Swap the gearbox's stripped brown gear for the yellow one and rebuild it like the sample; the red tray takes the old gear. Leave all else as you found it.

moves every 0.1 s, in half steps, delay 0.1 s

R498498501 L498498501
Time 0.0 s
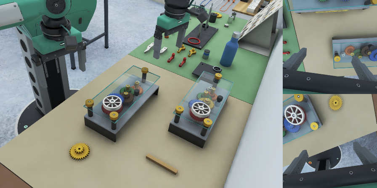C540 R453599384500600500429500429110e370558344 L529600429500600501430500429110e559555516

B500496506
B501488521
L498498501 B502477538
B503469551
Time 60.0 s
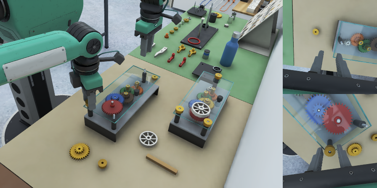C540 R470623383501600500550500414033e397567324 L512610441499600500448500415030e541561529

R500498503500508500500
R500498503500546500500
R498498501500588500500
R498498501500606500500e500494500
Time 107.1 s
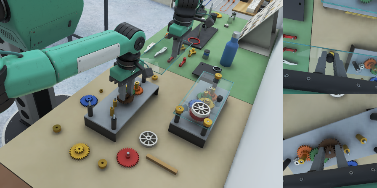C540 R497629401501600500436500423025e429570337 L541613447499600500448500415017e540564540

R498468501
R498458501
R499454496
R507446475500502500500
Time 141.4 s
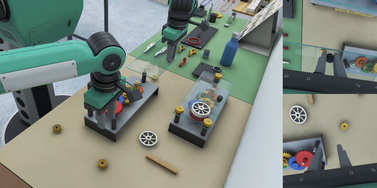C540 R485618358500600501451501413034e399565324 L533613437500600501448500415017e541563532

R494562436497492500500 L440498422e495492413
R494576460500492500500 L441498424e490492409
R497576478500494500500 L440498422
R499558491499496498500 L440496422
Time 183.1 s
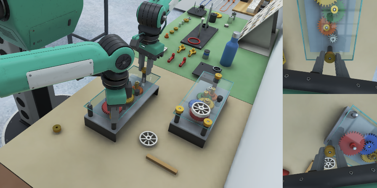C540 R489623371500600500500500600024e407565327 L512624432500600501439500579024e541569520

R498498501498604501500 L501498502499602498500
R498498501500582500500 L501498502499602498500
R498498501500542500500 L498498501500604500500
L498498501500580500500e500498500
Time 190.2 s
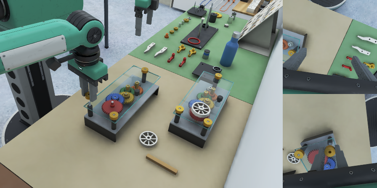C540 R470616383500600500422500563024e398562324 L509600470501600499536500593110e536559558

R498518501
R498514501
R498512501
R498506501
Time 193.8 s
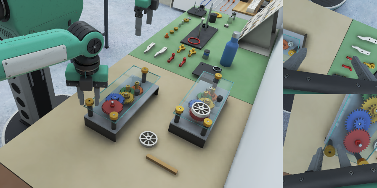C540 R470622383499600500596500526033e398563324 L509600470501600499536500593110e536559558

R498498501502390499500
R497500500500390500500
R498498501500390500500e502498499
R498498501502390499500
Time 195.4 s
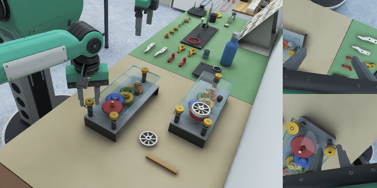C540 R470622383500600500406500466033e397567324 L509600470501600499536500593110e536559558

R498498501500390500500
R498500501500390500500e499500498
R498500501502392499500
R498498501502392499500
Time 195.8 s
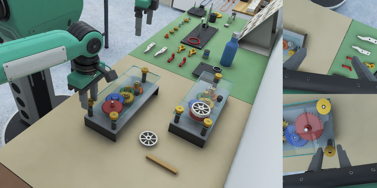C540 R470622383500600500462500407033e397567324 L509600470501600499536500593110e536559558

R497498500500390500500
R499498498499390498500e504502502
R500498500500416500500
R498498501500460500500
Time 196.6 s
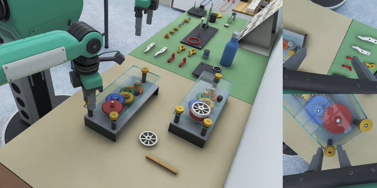C540 R470622383500600500549500413033e397568324 L509600470501600499536500593110e536559558

hold
hold
R498498501500524500500
R498498501500568500500
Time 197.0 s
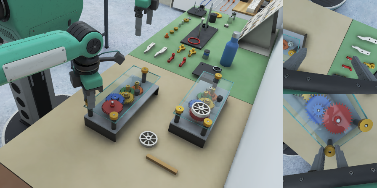C540 R470622383500600500543500410024e397568324 L509600470501600499536500593110e536559558

R498498501500600500500e500494500
R498498501498610501500
R498498501498610501500
R498498501498610501500
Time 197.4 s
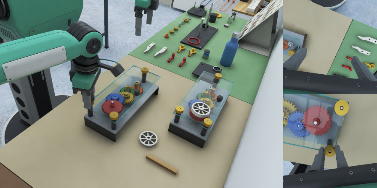C540 R470622383500600500476500403024e397567324 L509600470501600499536500593110e536559558

R498498501498610501500e503492500
R498498501498610501500
R498498501498610501500
R498498501498610501500
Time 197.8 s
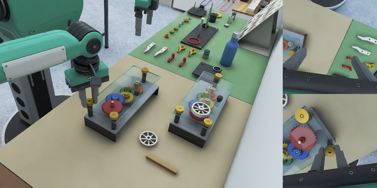C540 R470622383500600500412500452024e397566324 L509600470501600499536500593110e536559558

R498498501498610501500e507492503
R497498500498610501500
R497498500498610501500
R497498500498610501500
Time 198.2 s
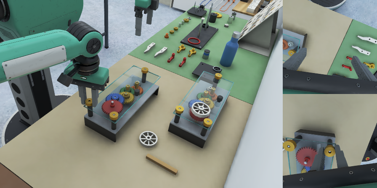C540 R470622383501600500406501533024e397565324 L509600470501600499536500593110e536559558

R498498501498610501500e506496501
R498498501500610503500
R498498501500610503500
R498498501498610501500e503494500
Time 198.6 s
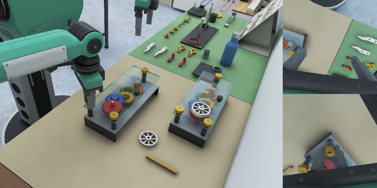C540 R470622383500600500471500596024e398565324 L509600470501600499536500593110e536559558

R498498501500610500500
R498498501500610500500
R498498501498610501500
R498498501498610501500e503494500
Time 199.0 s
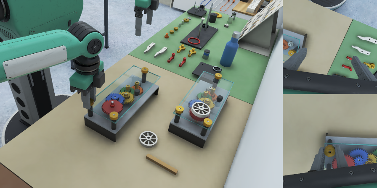C540 R470622383500600500551500586024e398565324 L509600470501600499536500593110e536559558

R498498501498610501500
R498498501498610501500
R498498501498610501500e503494500
R498498501498610501500
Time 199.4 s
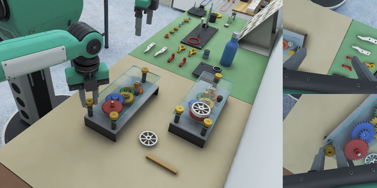C540 R470623383500600501598499520024e397563324 L509600470501600499536500593110e536559558

R498498501498610501500
R498498501500610503500e503496500
R498498501500584503500
R498498501500540503500
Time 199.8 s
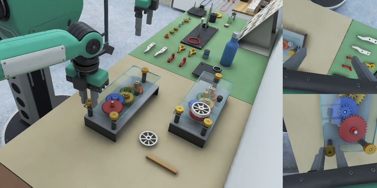C540 R470623383501600500588500452024e397563324 L509600470501600499536500593110e536559558

hold
R498498501500502500500
hold
hold
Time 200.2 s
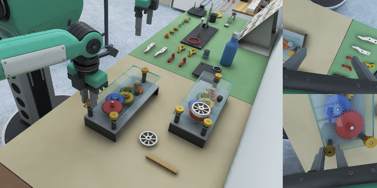C540 R470623383500600500582500443024e397562324 L509600470501600499536500593110e536559558

R498498501500500500510
R498498501500500500509
hold
hold
R498500501500474500500
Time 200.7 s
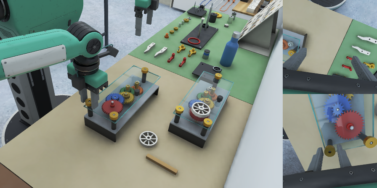C540 R470622383500600500582500443033e397562324 L509600470501600499536500593110e536559558

R498500501500430500500
R498498501502400499500e500502500
R498498501502392499500
R498498501500390500500
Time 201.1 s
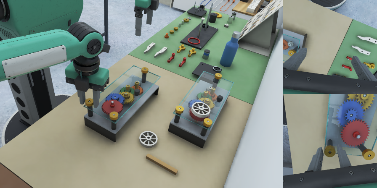C540 R470623383500600501599500485033e397563324 L509600470501600499536500593110e536559558

R498498501500390500500
R498498501500390500500e502500499
R497498500500390500500
R498498501502390499500
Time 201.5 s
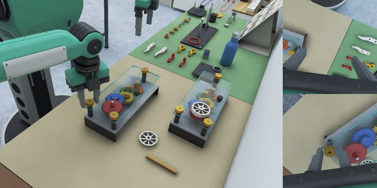C540 R470623383499600500578500563033e398564324 L509600470501600499536500593110e536559558

R498500501502390499500e504504502
R498500501500390500500
R498498501500390500500
R498498501502390499500
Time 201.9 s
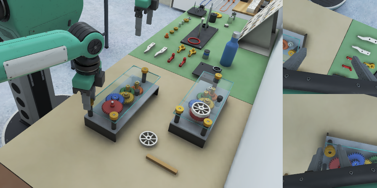C540 R470623383499600500495500600033e398565324 L509600470501600499536500593110e536559558

R497498500502390499500e501500502
R497498500502390499500
R498498501502390499500
R498500501500390500500e503502500
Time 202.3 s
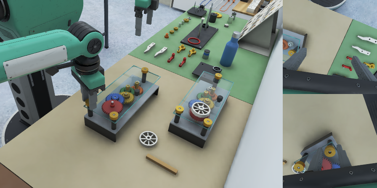C540 R469623383500600500423500564033e397566324 L509600470501600499536500593110e536559558

R500498500500390500500
R501498502502390499500
R498498501502390499500
R497498500500390500500e499502498
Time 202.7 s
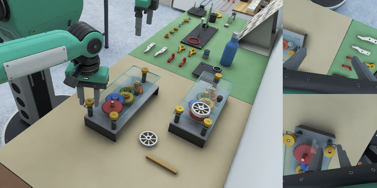C540 R470623383500600500401500486033e397567324 L509600470501600499536500593110e536559558

R498498501500392500500
R500498503500392500500e502502499
R498500501500390500500
R498500501502390499500e501498502
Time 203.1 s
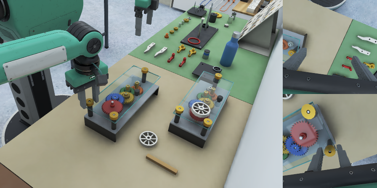C540 R470622383500600500435500424033e398567324 L509600470501600499536500593110e536559558

R498498501502390499500
R498496501500390500500
R498498501500390500500
R498500501500414500500
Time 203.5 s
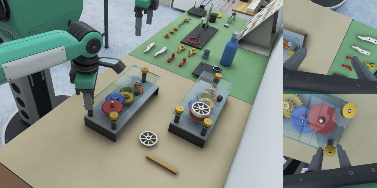C540 R470622383500600500523500403033e397568324 L509600470501600499536500593110e536559558

R499498498500458500500
hold
R498498501
R498500501499502498467
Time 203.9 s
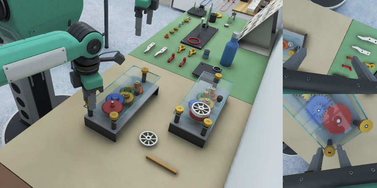C540 R470622383500600501550500414033e397568324 L509600470501600499536500593110e536559558

R498500501
R498498501500500500500
hold
R498498501500524500500e504494502
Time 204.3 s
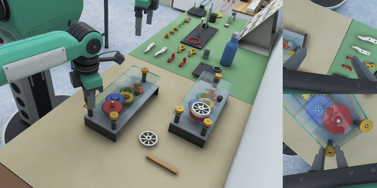C540 R470623383500600500550500413024e397568324 L509600470501600499536500593110e536559558

R498498501500570500500
R498498501500600500500
R498498501500608500500e504494502
R498498501500610500500
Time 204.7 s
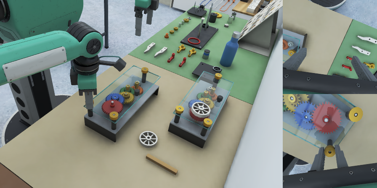C540 R470623383501600500508500400024e397567324 L509600470501600499536500593110e536559558

R498498501498610501500
R498498501498610501500
R498498501500610500500e504498502
R498498501498610501500
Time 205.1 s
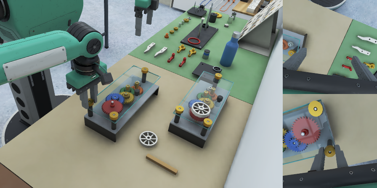C540 R470623383501600500424500435024e397567324 L509600470501600499536500593110e536559558

R498498501498610501500
R498498501498610501500e502496499
R498498501498610501500
R498498501498610501500
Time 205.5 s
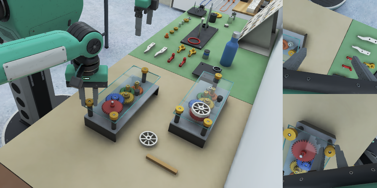C540 R470623383500600500400500502024e397566324 L509600470501600499536500593110e536559558

R498498501498610501500e502496499
R498498501500610500500
R498498501500610500500
R498498501498610501500e502496499
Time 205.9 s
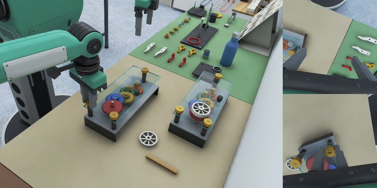C540 R470623383500600500442500582024e398566324 L509600470501600499536500593110e536559558

R498498501498610501500
R498498501498610501500e503494500
R498498501500610500500
R498498501498610501500
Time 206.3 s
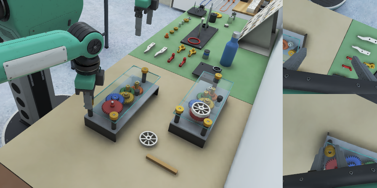C540 R470623383500600500511500599024e398565324 L509600470501600499536500593110e536559558

R498498501498610501500e503494500
R498498501498610501500
R498498501498610501500
R498498501498610501500e503496500
